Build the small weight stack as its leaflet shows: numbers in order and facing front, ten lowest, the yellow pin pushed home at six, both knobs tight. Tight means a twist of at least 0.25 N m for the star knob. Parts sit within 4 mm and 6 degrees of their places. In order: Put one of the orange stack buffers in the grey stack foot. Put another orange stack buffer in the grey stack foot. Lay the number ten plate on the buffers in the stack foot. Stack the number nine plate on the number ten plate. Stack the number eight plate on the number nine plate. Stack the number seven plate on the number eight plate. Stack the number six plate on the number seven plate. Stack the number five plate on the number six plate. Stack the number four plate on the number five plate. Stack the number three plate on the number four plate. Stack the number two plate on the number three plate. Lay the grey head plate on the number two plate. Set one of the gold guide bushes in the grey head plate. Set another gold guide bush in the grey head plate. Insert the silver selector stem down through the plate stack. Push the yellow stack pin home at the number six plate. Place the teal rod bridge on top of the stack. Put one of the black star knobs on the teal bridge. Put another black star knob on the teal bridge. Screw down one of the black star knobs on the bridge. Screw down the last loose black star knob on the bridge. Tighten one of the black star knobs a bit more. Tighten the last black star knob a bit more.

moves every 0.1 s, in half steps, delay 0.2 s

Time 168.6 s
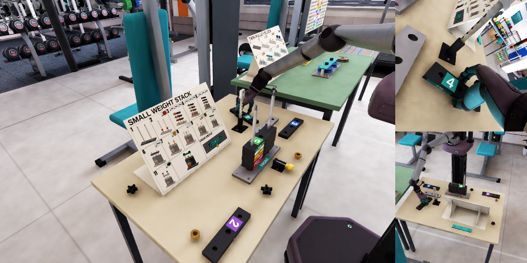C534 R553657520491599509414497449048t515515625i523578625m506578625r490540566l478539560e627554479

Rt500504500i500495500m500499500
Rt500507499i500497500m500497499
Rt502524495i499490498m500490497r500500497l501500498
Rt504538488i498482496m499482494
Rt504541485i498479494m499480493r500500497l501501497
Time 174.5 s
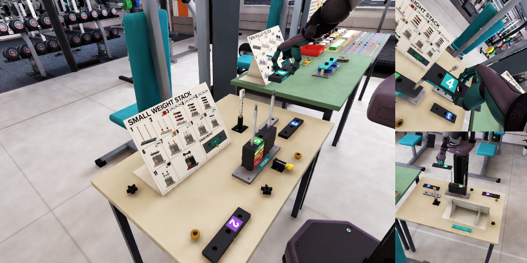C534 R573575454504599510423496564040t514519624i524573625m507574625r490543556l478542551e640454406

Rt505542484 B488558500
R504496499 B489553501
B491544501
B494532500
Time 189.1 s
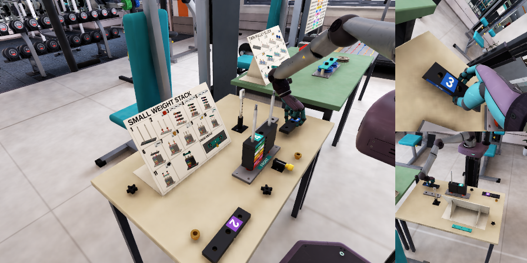C534 R607648485494599489574497433040t515519624i524574625m506574625r490541557l479540552e619540449

hold
R497486495500494500500m500480493r499501499l500501499
R494478492500488500500
R487462486500474500500
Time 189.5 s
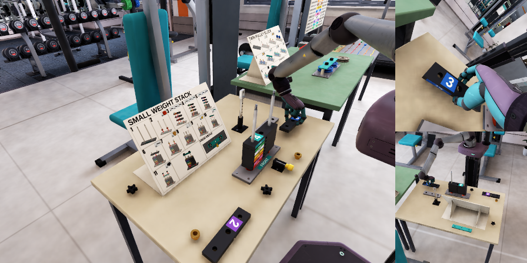C534 R607648485494599488574496433040t515519624i524574625m506574625r490542556l478542551e619540449

R481448480500462500500
R475434472500450500500
R469426468500442500500
R468420466500438500500
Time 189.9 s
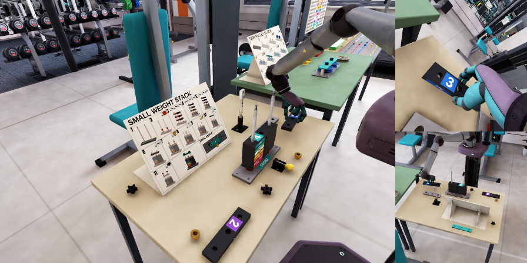C534 R604641482497599488586496449040t515519624i524574625m507574625r490543556l478542551e618530448

R469418464500436500500
R469418464500436500500e473404470
R469420464500436500500e477406464
R468420466500436500500e480410461
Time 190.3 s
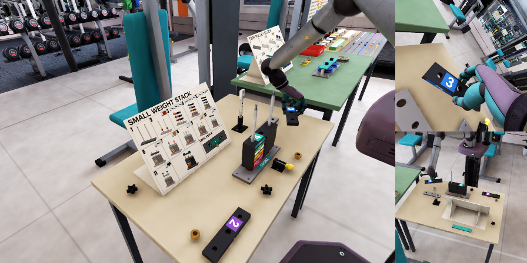C534 R599629477501599487599497483040t515519624i524574625m507574625r490543556l478542551e614513444

R469418464500436500500e485412458
R471418465500434500500
R469418464500434500500
R469420464500436500500
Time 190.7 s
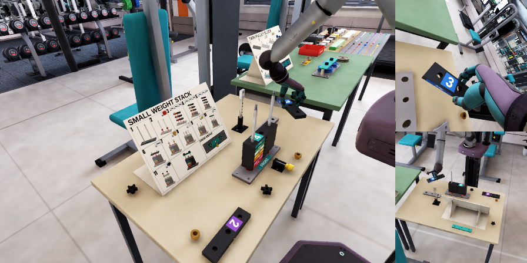C534 R593616471506599489598497521040t515520624i524574625m507574625r490543556l478542551e611498437

R468420466500436500500
R469420464500436500500
R469418464500436500500
R471418465500436500500
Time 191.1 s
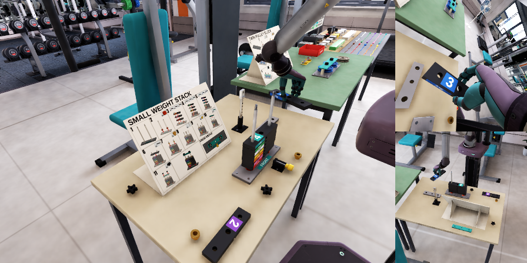C534 R588604466509599492582497556040t515520624i524574625m507574625r490543556l478542551e612484429

R471420465500436500500
R471420465500436500500t505542484i497478494m499480492r500501500
R471420465500436500500
R471420465500434500500
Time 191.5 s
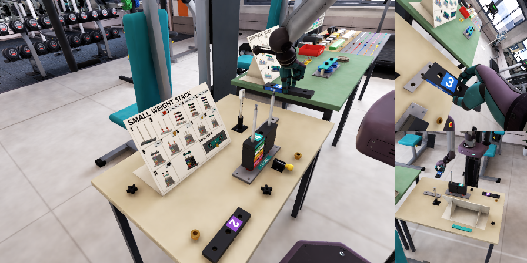C534 R583591460512599496555497583040t515519624i524574625m507574625r490543556l478542551e616472417

R471420465500434500500
R469424464500434500500
R467430462499436502500
R463444456499436502500
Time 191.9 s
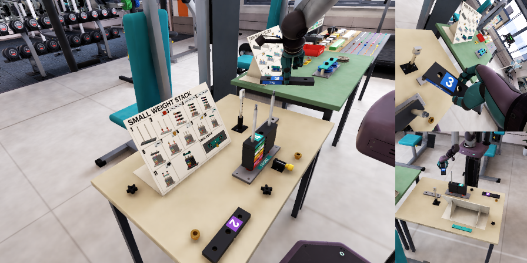C534 R578579454513599501520497598040t516519625i524574625m507574625r490543556l478542551e622462403

R458460451499436502500
R451478445499436502500
R448492442499436502500
R447500439499436504500
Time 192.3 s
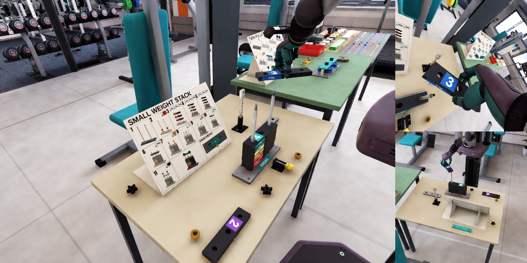C534 R570572446512599505482497598040t516519625i524574625m507574625r490543556l478542551e626456390

R445504437499434504500
R445504437499436504500
R449508438499438502500
R455510448499448502500
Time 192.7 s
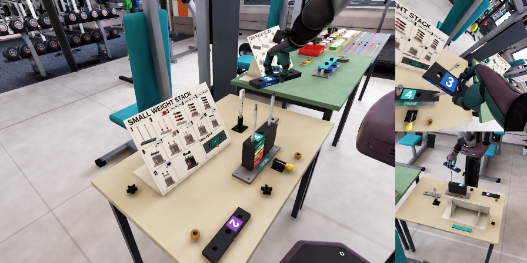C534 R561573436508599509446497584040t516519625i524574625m507574625r490543556l478542551e626455387

R465512457499458502500e503512532
R477512471499472502500e505514535
R488508484499484502500e504512530
R498504493499492502500e501508513
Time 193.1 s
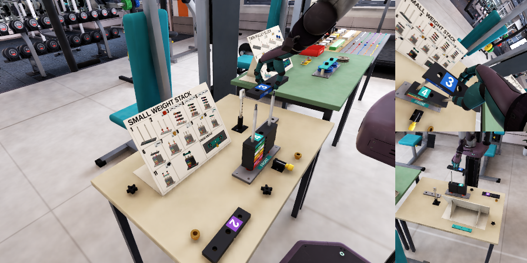C534 R553576429505599510426497567040t516519625i524574625m507574625r490543556l478542551e627457391

Re499504504
hold
hold
hold
